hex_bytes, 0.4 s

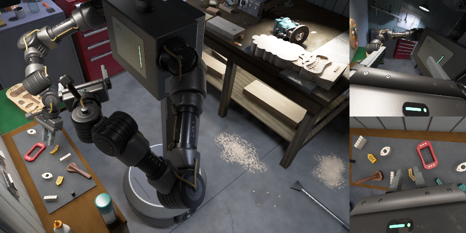R -552 952 732, -26 88 -39, -83 0 55, 30. L -264 507 629, -30 7 95, 95 -12 30, 110. Base. Camera 1056, 0 74 68, 100 0 0

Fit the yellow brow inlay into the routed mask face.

7688099407C77D7885BA0800800800800800800000800800800
